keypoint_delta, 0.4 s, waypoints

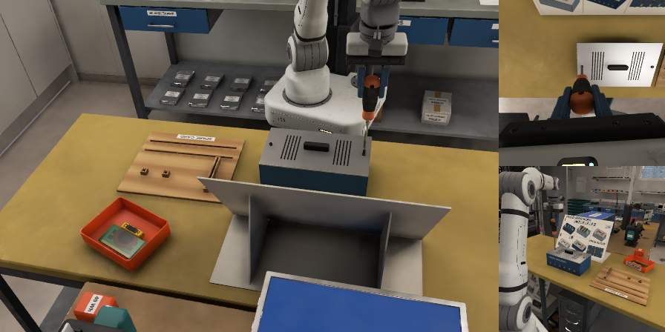R 212 565 836, 0 100 -1, -99 0 16, 31. Camera 1712, -5 67 74, 100 7 0

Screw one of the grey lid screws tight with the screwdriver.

R500503498457501491541500512
